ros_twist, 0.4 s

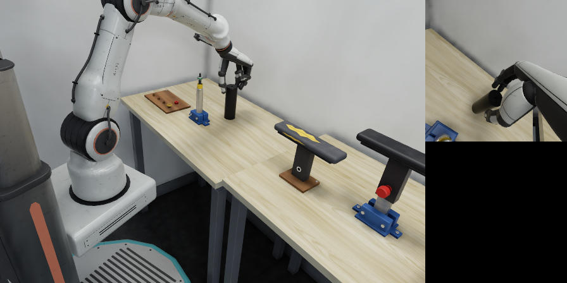R 748 -20 887, 0 0 -100, 97 -24 0, 66, tips 21 23 176, 34 110 178, 9 110 178, -14 57 94, -30 55 85. Base. Camera -379 -671 1424, 71 46 -53, 57 -82 4

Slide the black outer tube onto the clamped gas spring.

twist: {linear: {x: 0.000, y: 0.000, z: -0.020}, angular: {x: 0.00, y: 0.00, z: 0.00}}
gripper: {position: 0.066}
thumb: {thumb_x: 0.000, thumb_y: 0.000, thumb_z: 0.000}
index: {index_x: 0.000, index_y: 0.000, index_z: 0.000}
middle: {middle_x: 0.000, middle_y: 0.000, middle_z: 0.000}
ring: {ring_x: 0.000, ring_y: 0.000, ring_z: 0.000}
little: {little_x: 0.000, little_y: 0.000, little_z: 0.000}
cmd_vel: {linear: {x: 0.000, y: 0.000}, angular: {z: 0.000}}
